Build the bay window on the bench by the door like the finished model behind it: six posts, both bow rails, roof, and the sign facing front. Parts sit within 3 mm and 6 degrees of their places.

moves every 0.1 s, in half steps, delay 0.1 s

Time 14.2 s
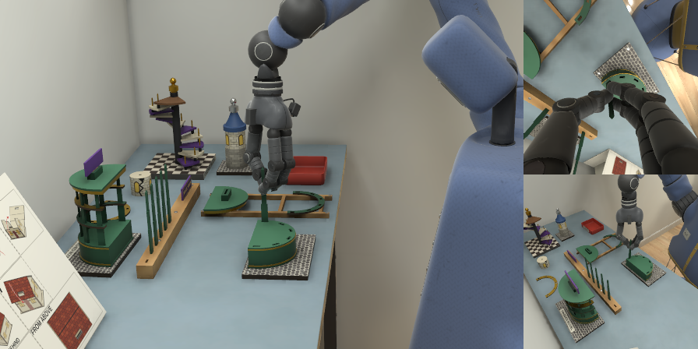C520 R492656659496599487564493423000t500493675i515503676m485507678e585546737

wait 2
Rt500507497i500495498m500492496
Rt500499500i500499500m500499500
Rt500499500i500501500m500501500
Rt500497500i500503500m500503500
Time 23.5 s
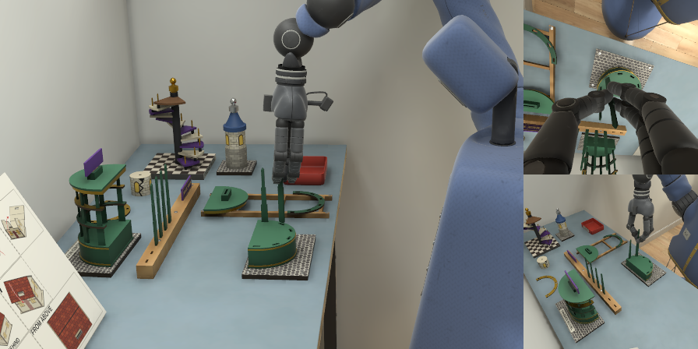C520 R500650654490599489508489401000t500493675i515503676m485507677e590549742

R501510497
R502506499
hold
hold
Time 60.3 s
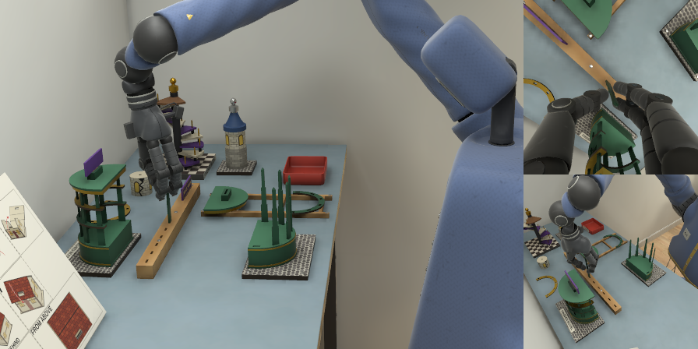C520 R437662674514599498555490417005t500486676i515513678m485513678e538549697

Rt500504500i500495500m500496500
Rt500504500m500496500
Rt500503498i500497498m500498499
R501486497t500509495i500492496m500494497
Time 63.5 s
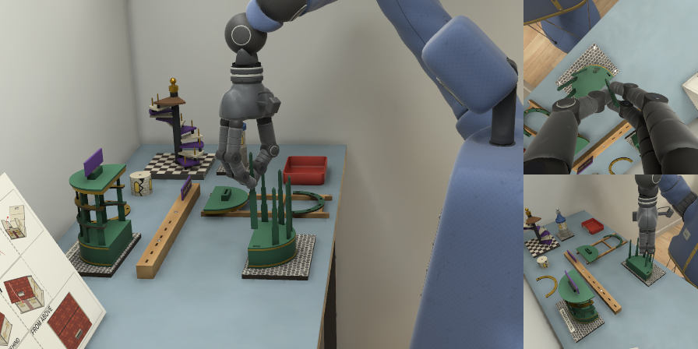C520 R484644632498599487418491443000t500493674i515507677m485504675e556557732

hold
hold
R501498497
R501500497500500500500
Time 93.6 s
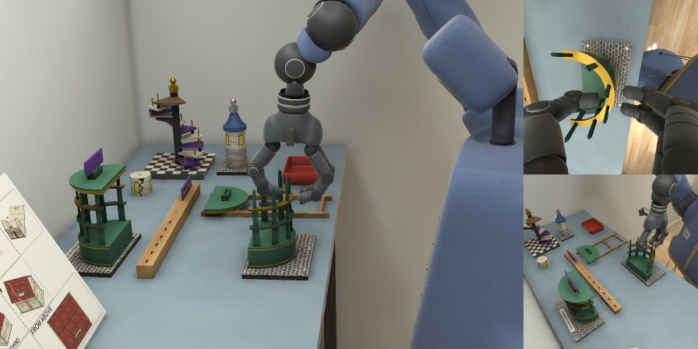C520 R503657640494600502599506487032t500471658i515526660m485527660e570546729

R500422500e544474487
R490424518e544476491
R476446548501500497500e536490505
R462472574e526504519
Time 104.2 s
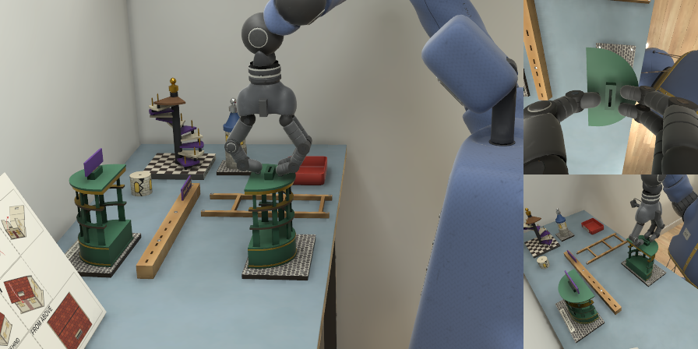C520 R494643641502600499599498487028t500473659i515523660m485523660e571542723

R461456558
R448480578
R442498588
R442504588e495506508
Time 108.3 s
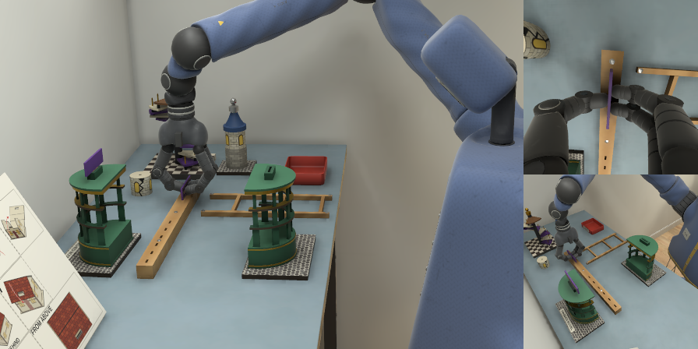C520 R445681716500600500599500487000t500486658i515509660m485509660e552566740

R501480497t500506497m500495498
R503468493i500495498
R507460489
R516450476
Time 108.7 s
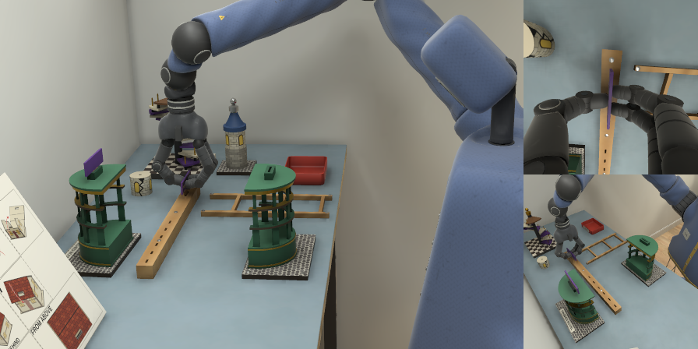C520 R446676715500600499599500487000t500487657i515509659m485509659e553565739

R528438454
R539432438e529462479
R544430432e532460475
R542428431e530464476
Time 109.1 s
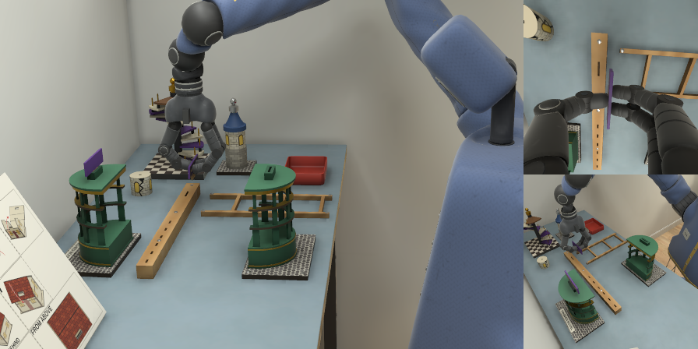C520 R452663705500600500599500487000t500487657i515508660m485509660e559558736

R543428433e529466475
R543428430e531464474
R543428430
R545428429
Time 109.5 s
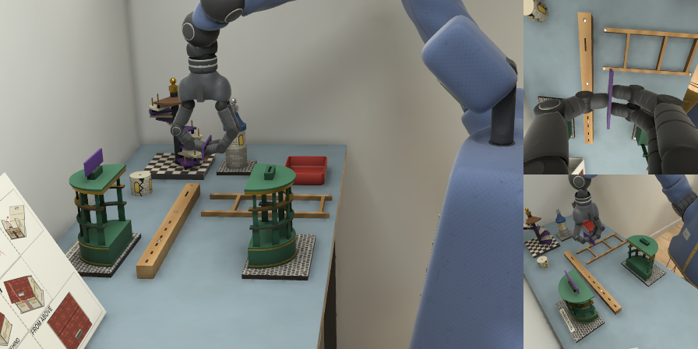C520 R462648691499600500599501487000t500487657i515508660m485509660e567549730

R544430427
R547438425
R550450419
R554466414e520480480
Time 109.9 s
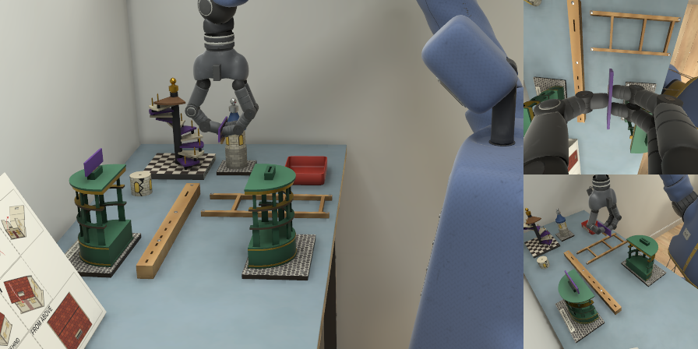C520 R472634675499600500599501487000t500487657i515508660m485509660e574542724

R557484410
R557494410
R557500407499500498500
R555502411e498496494
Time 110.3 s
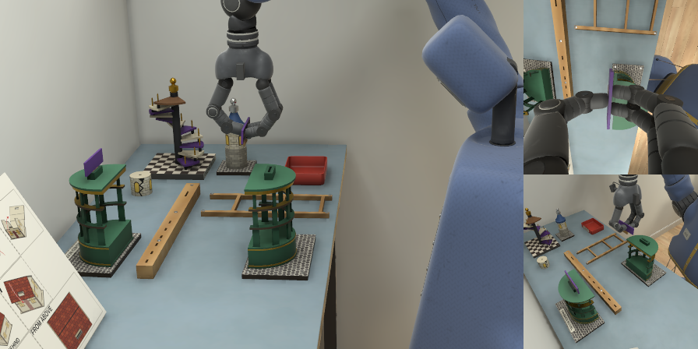C520 R484631656499600500599501487000t500487657i515508660m485509660e578538721

R548506422
R535516443
R517526468
R506524487
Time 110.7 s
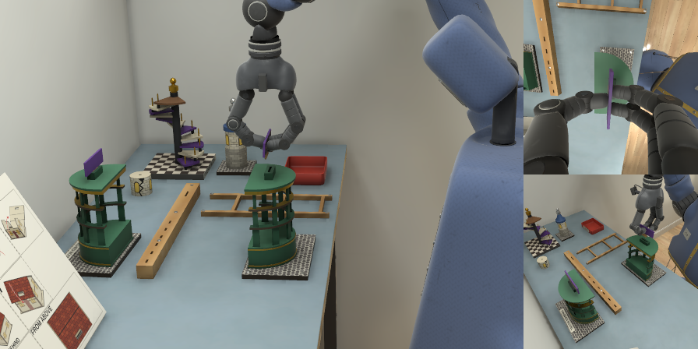C520 R493633642500600501599501487000t500487657i515508660m485509660e577538719

hold
R502500496
hold
hold
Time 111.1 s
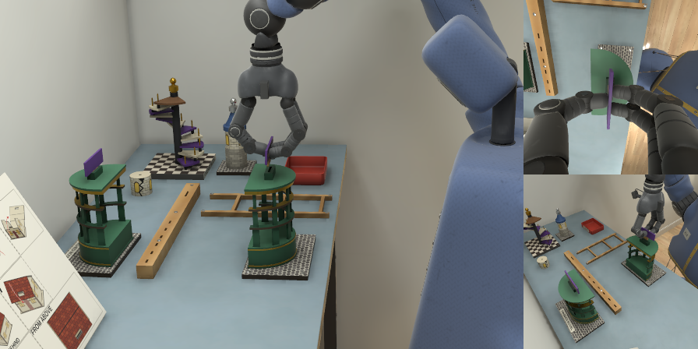C520 R494636641500600500599500487000t500487657i515508660m485509660e575539721

hold
R499504498t500505498i500494497
R499510498498502501500
R499514498
R501512497
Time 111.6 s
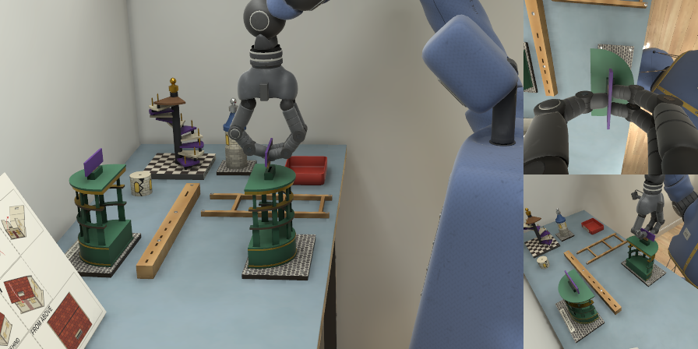C520 R494637641500600499599500486000t500487658i515508659m485509660e574540722

R502506496
hold
hold
hold
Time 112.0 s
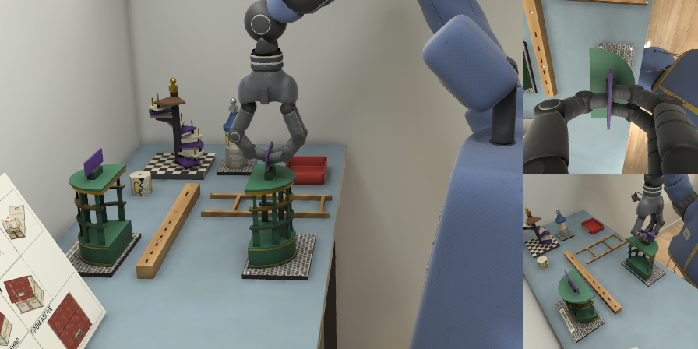C520 R494638641500600499599500486000t500487658i515508659m485508659e573541723

hold
R499508498500502500500
R499514498
R499510498
hold
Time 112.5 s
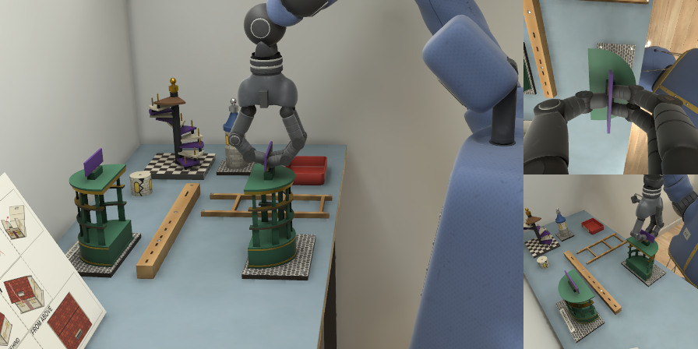C520 R493640641500600499599500485000t500486658i515508659m485508659e572542724

hold
hold
hold
R500508500502502496500
R498514501504502495500
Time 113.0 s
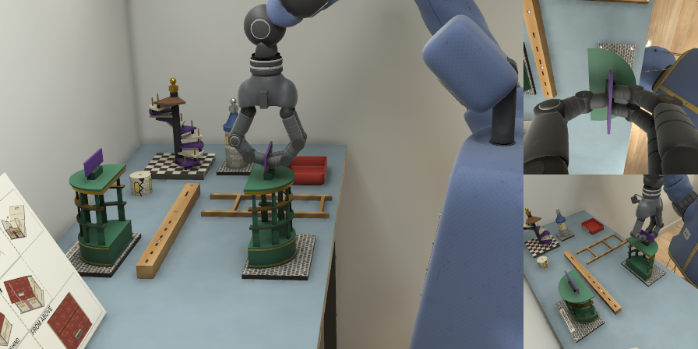C520 R493641641500600499599500485000t500486658i515508659m485508660e572542724

R497512499504500495500
R501504497
hold
hold
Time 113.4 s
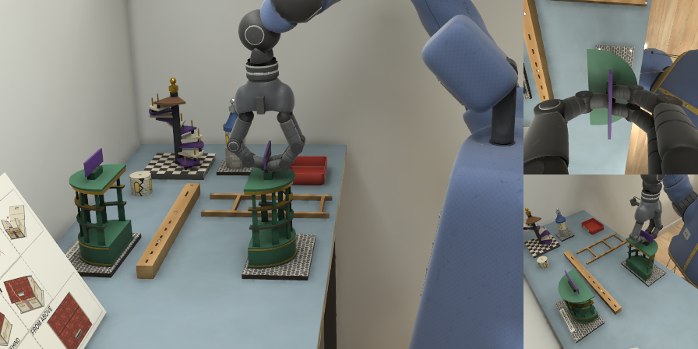C520 R493643642503600501599497485000t500486658i515508659m485508660e570542721

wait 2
Rt500503499i500498499m500497499
Rt500499500i500499500m500499500
Rt500498500i500501500m500502500
Rt500497500i500503500m500503500
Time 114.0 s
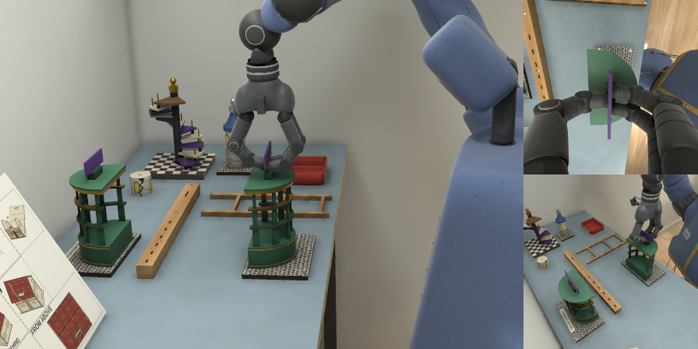C520 R493643642503600501599497485001t500485658i515508659m485509660e570542721

Rm500503500
Rt500498500
Rm500502500
Rt500499500i500501500
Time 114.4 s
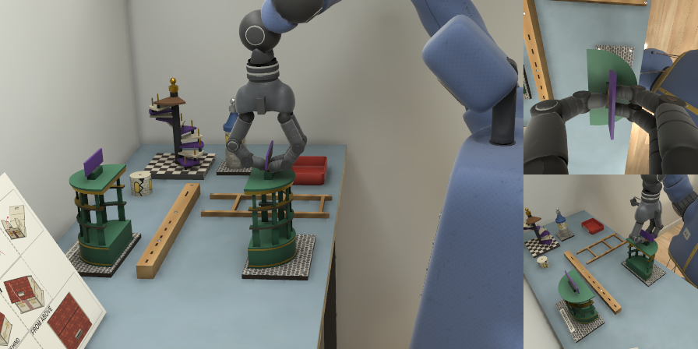C520 R493643642503600501599497485006t500483658i515511659m485511660e570542722

R501492497t500502500
R501482497499496503500
R501476497500494504500i500503500m500502500e522492501
R500476500500494504500e521490499
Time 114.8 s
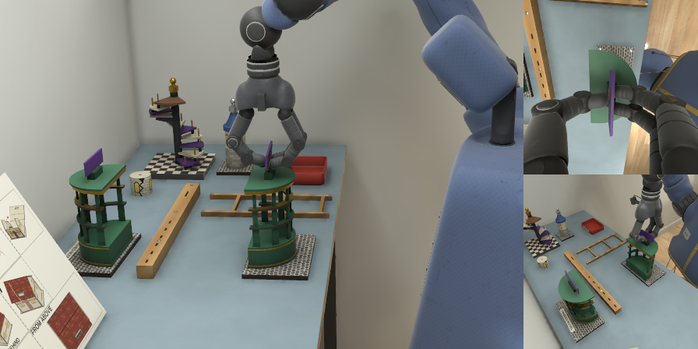C520 R493640642501600501599499486005t500484658i515511659m485513660e571541722

R501482497t500500501i500503501e514494500
Re507500503
R501498497500500500500
R499498498
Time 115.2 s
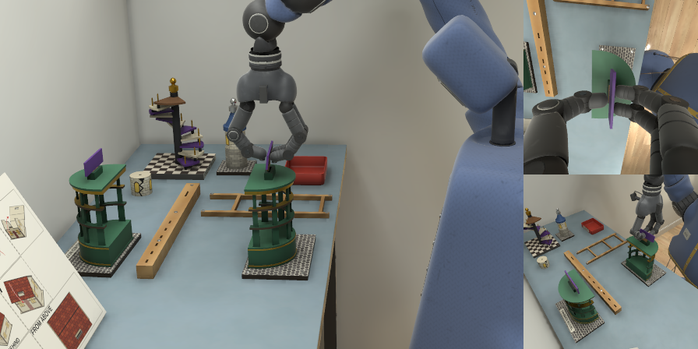C520 R493638642500600501599500488008t500484659i515514660m485514660e574540721

hold
hold
Rt500505500i500496500m500496500
Ri500495500
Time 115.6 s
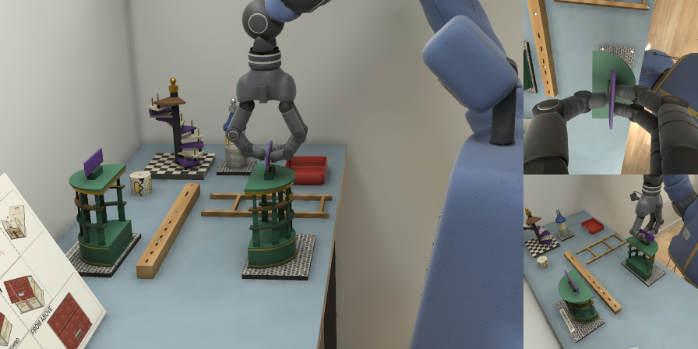C520 R493638642500600500599500488008t500484659i515514660m485514660e574540721

Rt500505500i500495500m500496501
Rt500500499i500499500m500500501
Rt500502498i500498499m500498499
Rt500505496i500496497m500496497
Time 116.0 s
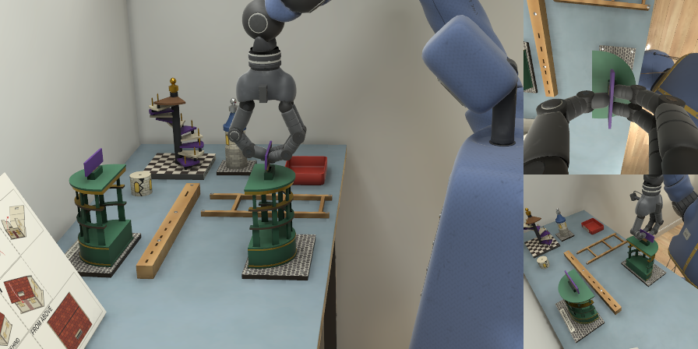C520 R493638642500600500599500488002t500487659i515511661m485512661e574540721

Rt500507496i500495497m500494496
Rm500495497
Ri500495498
R501492494500502500500
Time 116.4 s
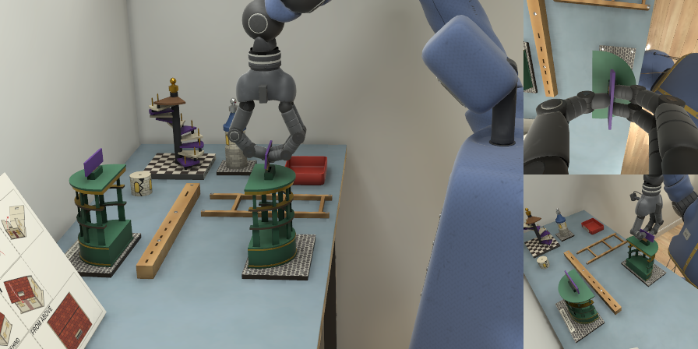C520 R493638642500600500599500488000t500489658i515511660m485511659e574540721

R503486493500504500500
Ri500495497m500495497
hold
R501498497
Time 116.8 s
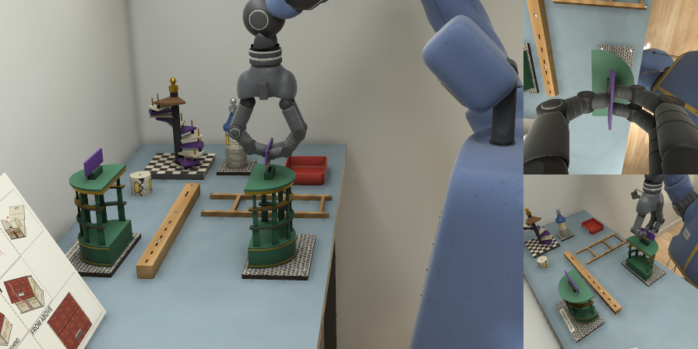C520 R493636642500600500599500487000t500489658i515510660m485511659e575539721

hold
hold
R501500497500500493500
R498504497500502488500
R498504497500502488500
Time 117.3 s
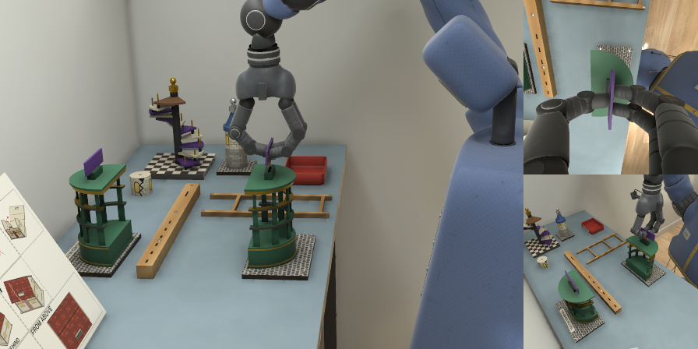C520 R493636642503600500599497486000t500489658i515510660m485511659e574539720

R499504498501500490500
hold
R501498497502500499500
hold
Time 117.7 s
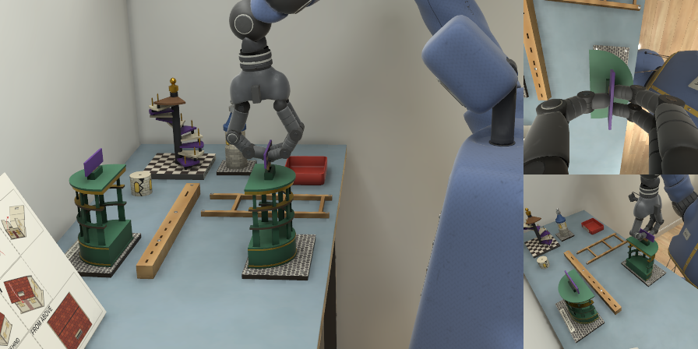C520 R493637642509600500599491486000t500489658i515510660m485511659e570539717

hold
hold
R502502496501500502500
R503506498
R503508498
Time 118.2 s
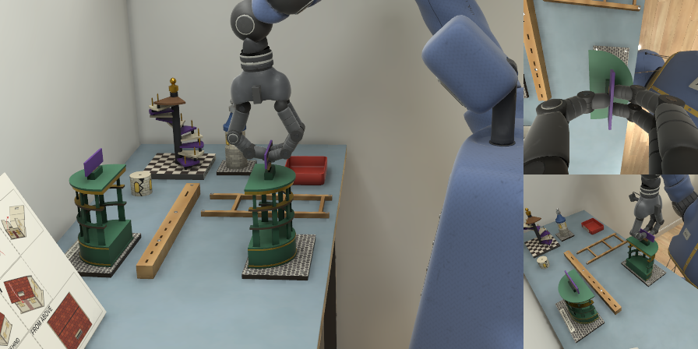C520 R494638642508600501599492486000t500489658i515510660m485511659e571539717

R501508497
hold
R501500497
hold
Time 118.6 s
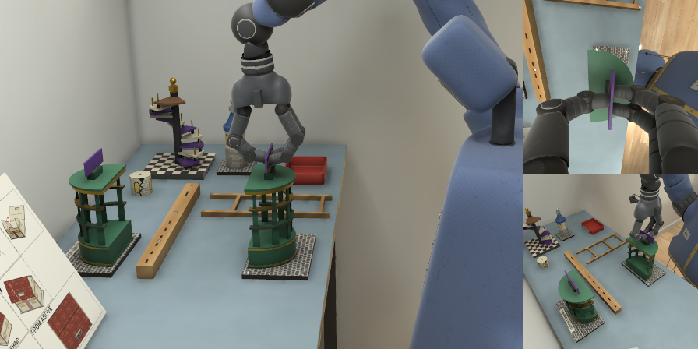C520 R494639642508600501599492486000t500489658i515510660m485511659e570540718

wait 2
R501506497
R501514497
R501510497
hold
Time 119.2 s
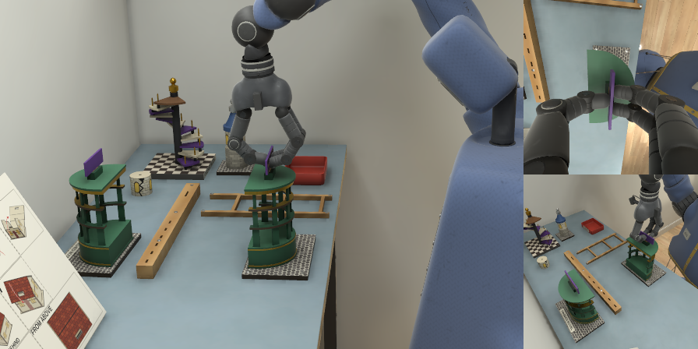C520 R494641642508600501599492486000t500489658i515510660m485511659e569541719

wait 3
Rt500503499i500497499m500497499
Rt500500501i500499500m500499500
Rt500498500i500502500m500502500
Rt500497500i500503500m500503500
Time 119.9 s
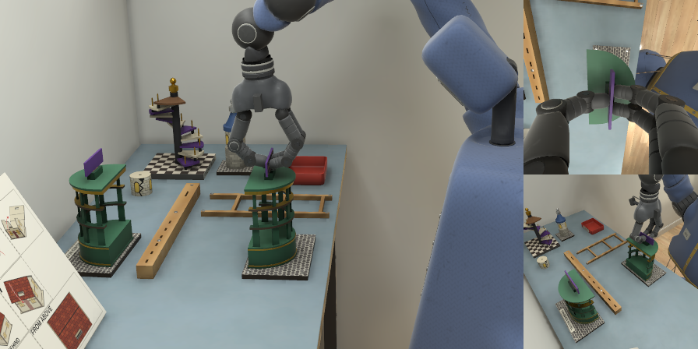C520 R494641642508600501599492486000t500488658i515511660m485511660e569541719

Rt500496499i500504499m500504499
Rt500492500i500508500m500508500
Rt500485500i500515500m500515500
Rt500485501i500515501m500515501
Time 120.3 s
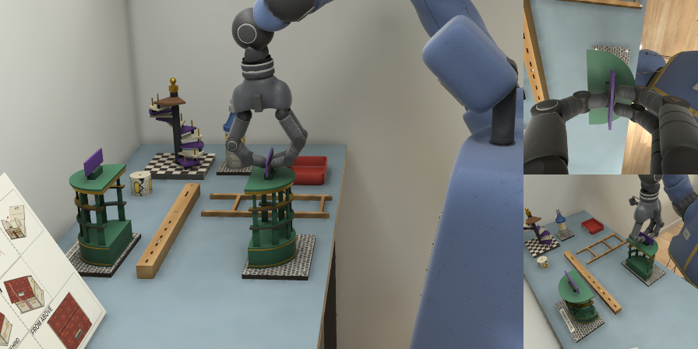C520 R494641642508600501599492486014t500481658i515517660m485517659e569541719

Ri500511500
Rt500495500
Rt500498500
hold
